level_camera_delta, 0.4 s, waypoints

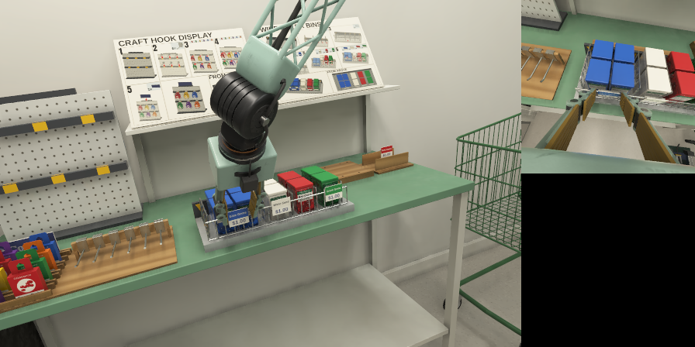R -96 331 716, -18 82 54, 95 0 32, 63. Base. Camera 425, -4 32 95, 99 12 0

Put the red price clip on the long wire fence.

R501480496500500500500 B500500500
